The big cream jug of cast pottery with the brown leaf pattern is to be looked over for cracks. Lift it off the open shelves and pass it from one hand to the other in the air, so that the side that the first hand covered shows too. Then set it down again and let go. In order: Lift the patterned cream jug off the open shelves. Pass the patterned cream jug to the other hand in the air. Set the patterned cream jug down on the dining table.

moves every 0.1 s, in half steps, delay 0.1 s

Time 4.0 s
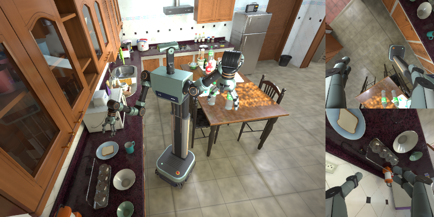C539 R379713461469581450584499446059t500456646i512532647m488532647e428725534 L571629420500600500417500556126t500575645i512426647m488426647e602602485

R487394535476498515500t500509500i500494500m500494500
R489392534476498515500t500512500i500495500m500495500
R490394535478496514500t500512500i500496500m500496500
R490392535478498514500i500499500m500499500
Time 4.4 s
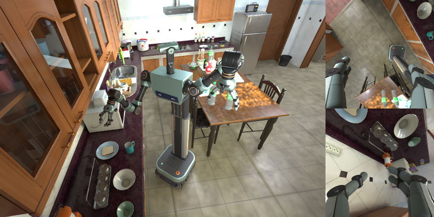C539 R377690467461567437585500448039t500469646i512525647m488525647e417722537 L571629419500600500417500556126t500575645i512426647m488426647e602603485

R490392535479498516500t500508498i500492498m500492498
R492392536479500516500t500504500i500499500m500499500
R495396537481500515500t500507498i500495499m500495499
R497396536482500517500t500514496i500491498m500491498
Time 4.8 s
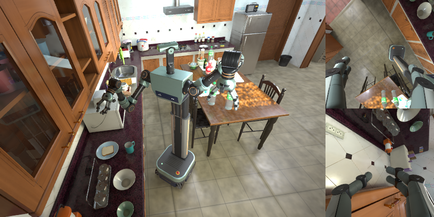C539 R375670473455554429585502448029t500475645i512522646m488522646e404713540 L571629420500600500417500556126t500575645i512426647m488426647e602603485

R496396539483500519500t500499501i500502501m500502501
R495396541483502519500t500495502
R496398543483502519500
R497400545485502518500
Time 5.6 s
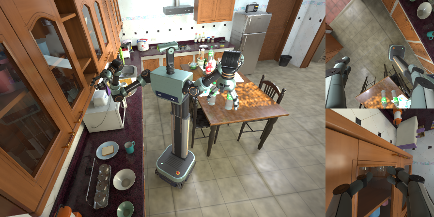C539 R373626491442523422582511443031t500475645i512524647m488524647e383687549 L571629420500600500417500556126t500575645i512426647m488426647e602603485

R495406557490504515500
R491404562490504515500
R485408563492504511500
R477412563493506508500
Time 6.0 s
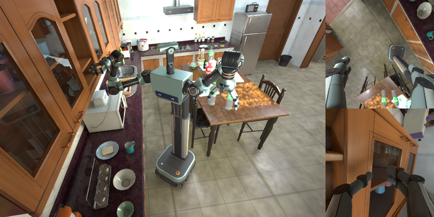C539 R371606504438512422579515440031t500475645i512524647m488524647e377672556 L571629420500600500417500556126t500575645i512426647m488426647e602603485

R466412562495506507500
R456416561498506505500
R449422560499506503500
R442426561499506503500
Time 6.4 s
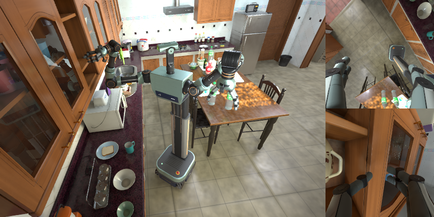C539 R362588516435509425576517437031t500475645i512524647m488524647e376658560 L571629420500600500417500556126t500575645i512426647m488426647e602602485

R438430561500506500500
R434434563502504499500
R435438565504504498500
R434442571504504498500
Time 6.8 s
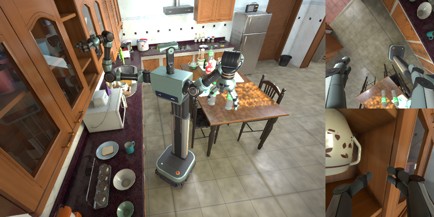C539 R348574529433511426574517435031t500475645i512524647m488524647e377645562 L571629420500600500417500556126t500575645i512426647m488426647e602602485

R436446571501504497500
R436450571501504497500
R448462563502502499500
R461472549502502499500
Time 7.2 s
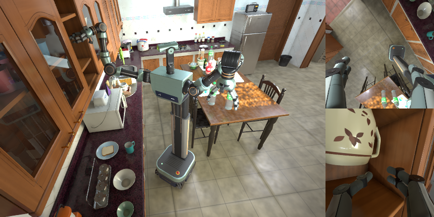C539 R334564545433514427574517435031t500475645i512524647m488524647e381632566 L571629420500600500417500556126t500575645i512426647m488426647e602602485

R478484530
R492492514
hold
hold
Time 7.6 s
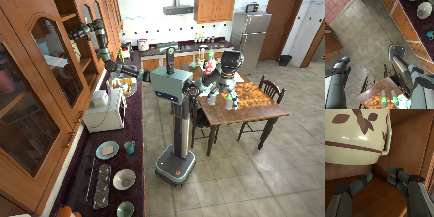C539 R331563547432514428574517435031t500475645i512524647m488524647e382629567 L571629420500600500417500556126t500575645i512426647m488426647e602602485

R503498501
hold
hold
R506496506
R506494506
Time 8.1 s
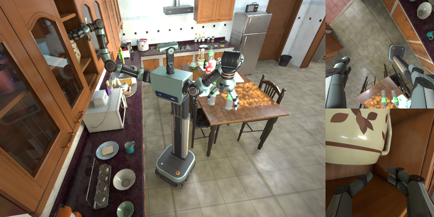C539 R331562547432514428573517434031t500475645i512524647m488524647e382629567 L571629420500600500417500556126t500575645i512426647m488426647e602602485

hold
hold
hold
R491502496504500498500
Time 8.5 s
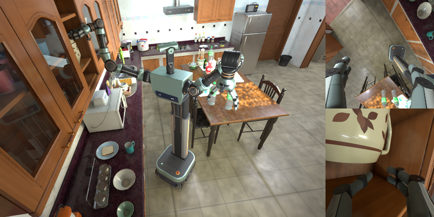C539 R332562547432514428573517434031t500475645i512524647m488524647e382629567 L571629420500600500417500556126t500575645i512426647m488426647e602602485

R478504489507498496500
R466506480510496492500
R464510476510498490500
R470520478514500488500
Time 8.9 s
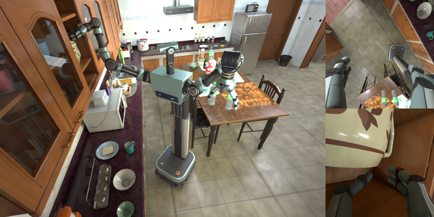C539 R325564543435523428576517437031t500475645i512524647m488524647e384624565 L571629420500600500417500556126t500575645i512426647m488426647e602602485

R481530486517502489500
R491532496516502487500
R499528503514502488500 L502498504
R504522507511502492500
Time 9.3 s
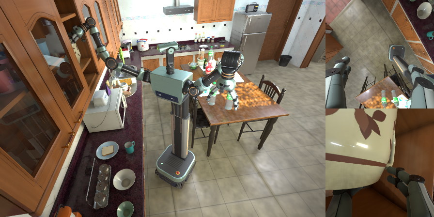C539 R322571541437536432577517438032t500475645i512524647m488524647e386622564 L571629420500600500417500556126t500575645i512426647m488426647e602602485

R504516507508502493500
R502508504
hold
hold
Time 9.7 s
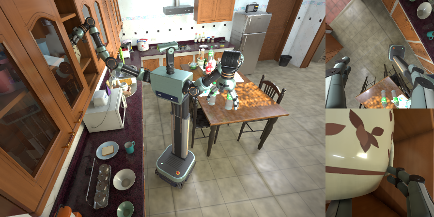C539 R322574541437541434577517438032t500475645i512524647m488524647e386622563 L571629420500600500417500556126t500575645i512426647m488426647e602602485

hold
Rt500504500i500495500m500495500
Rt500505500
Ri500495500m500495500
Rt500505500i500494500m500494500
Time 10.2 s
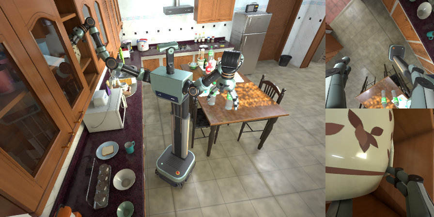C539 R322573541437541434577517438023t500479645i512520647m488520647e386622563 L571629420500600500417500556126t500575645i512426647m488426647e602602485

Rt500505500i500494500m500499500
Rt500505500i500497499
R500500504t500505500i500500499
Rt500505500
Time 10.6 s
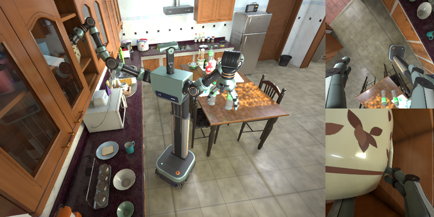C539 R322573541437541434577517438015t500485645i512517647m488518647e386622563 L571629420500600500417500556126t500575645i512426647m488426647e602602485

Rt500505500
Rt500505498i500495499m500494498
Rt500515492i500486495m500484494
Rt500525485i500478491m500476490
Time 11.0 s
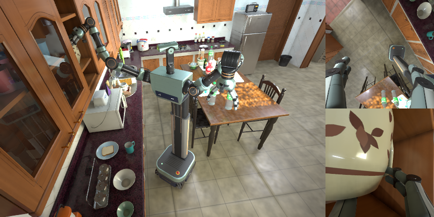C539 R322574542437540433577517438012t500488645i512517646m488519647e386622564 L571629420500600500417500556126t500575645i512426647m488426647e602602485

Rt500528483i500477490m500475489
Rt500528483
Ri500473488m500490496
hold
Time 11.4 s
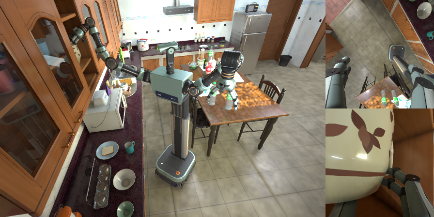C539 R322574542438541433577516438001t500491644i512516646m488503642e386622564 L571629420500600500417500556126t500575645i512426647m488426647e602602485

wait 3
R503498501
hold
R504498500
hold
R503498501
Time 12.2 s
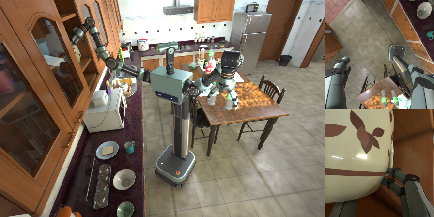C539 R322574541438541433577516438001t500491644i512516646m488503642e386622563 L571629420500600500417500556126t500575645i512426647m488426647e602602485

hold
R504494503503500505500
R504490503502500508500
R505482502504500511500
R508474502505500513500
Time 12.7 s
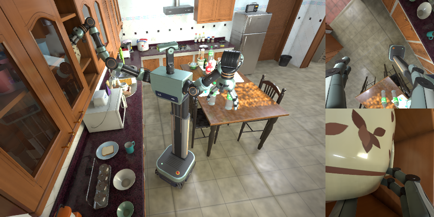C539 R322573541436540434576520438001t500491644i512517646m488503642e386622563 L570628420500600500417500556126t500575645i512426647m488426647e602602485

R517470502504500516500t500525485i500472487
R523472501504500516500
R528472501505500513500
R528478501505500509500
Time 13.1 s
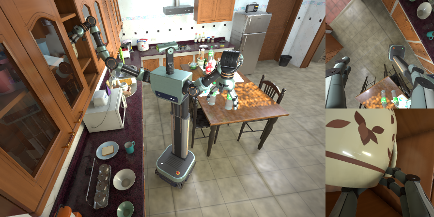C539 R324568541433536435574528439002t500491644i512516646m488503642e387620561 L570628420500600500417500556126t500575645i512426647m488426647e602602486

R524486503504500507500
R517492502
hold
hold
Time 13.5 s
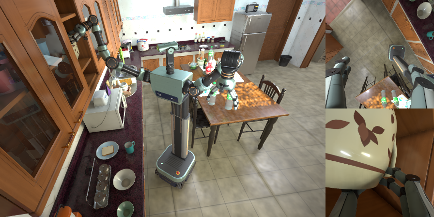C539 R327567541432536435574530439002t500491644i512517646m488503641e388620561 L571628420500600500417500556126t500575645i512426647m488426647e602602485

hold
R508494502
R510492501 Lt500496500i500504500m500504500
R510486497501506502500 Lt500488500i500512500m500512500
